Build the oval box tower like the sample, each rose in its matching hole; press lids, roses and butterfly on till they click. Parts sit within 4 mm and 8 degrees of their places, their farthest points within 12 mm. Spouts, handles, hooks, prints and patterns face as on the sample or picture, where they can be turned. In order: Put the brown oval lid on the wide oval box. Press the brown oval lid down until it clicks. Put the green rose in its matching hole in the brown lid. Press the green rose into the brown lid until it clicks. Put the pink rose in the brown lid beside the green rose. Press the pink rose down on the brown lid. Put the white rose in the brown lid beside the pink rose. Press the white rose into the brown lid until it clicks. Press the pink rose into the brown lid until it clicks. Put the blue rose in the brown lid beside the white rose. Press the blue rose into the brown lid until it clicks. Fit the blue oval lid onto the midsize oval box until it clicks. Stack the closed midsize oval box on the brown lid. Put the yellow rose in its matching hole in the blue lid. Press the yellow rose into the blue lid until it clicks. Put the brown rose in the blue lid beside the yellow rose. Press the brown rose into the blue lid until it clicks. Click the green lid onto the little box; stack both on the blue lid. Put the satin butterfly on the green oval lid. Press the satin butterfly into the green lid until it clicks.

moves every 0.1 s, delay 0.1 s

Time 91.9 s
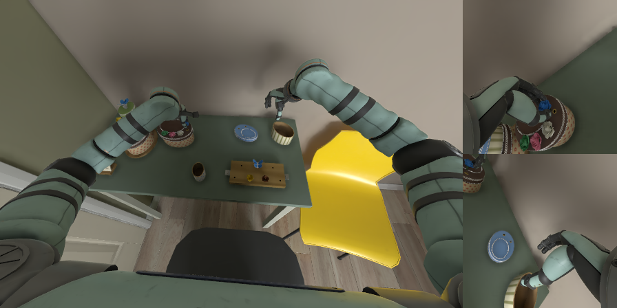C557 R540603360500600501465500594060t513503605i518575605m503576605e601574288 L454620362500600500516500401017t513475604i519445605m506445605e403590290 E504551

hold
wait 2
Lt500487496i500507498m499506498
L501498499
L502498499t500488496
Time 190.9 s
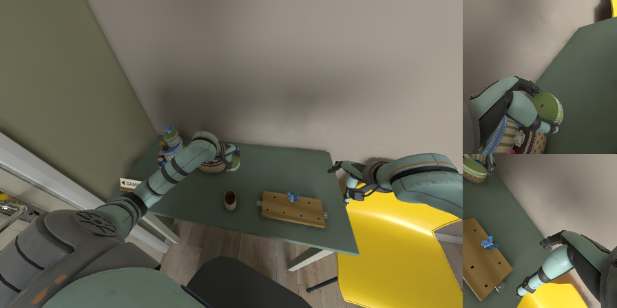C548 R575606309500600501504499600081t513489603i518588605m503589606e625558231 L497624349511599499451505413061t513499605i520426605m505424605e420613299 E527542

hold
B499496504
B495486514
B490472528
B486460540
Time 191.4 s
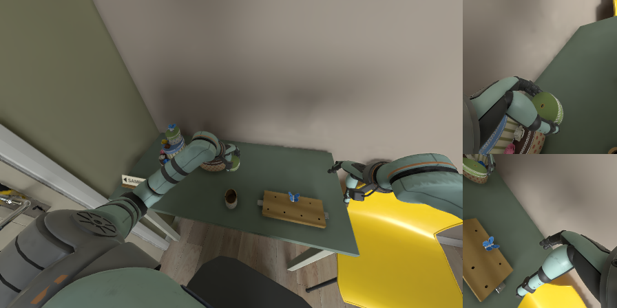C548 R575606308501600500504500600081t513489603i518588605m503589606e626558229 L498625348512599499452505413061t513499605i520426605m505424605e421612299 E527542

B483451549
B482447552
B483449551
B485456545
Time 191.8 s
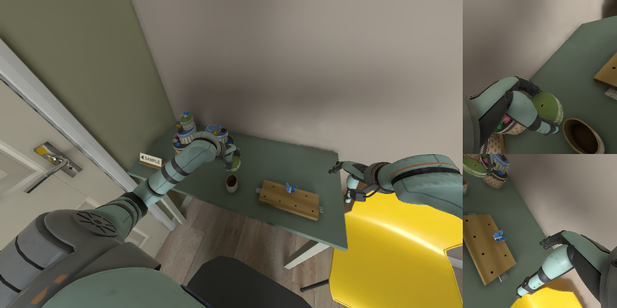C547 R575606309500600501504499600081t513489603i518588605m503589606e624558231 L498624349511599500451505413061t513499605i520426605m505424605e420613304 E527542

B488466534
B493480520
hold
hold
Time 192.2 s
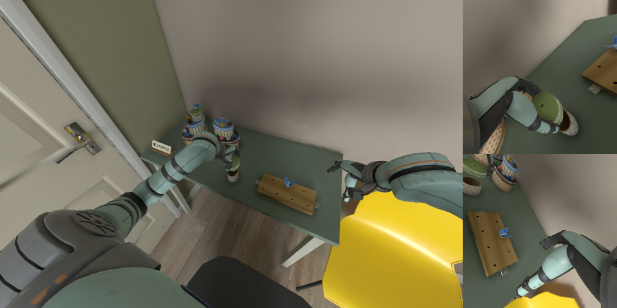C547 R574606310500600501504499600081t513489603i518588605m503589606e623559233 L497624350511599500451505413061t513499605i520426605m505424605e418613302 E527542

hold
hold
hold
Lt499483500i500508500m500509500
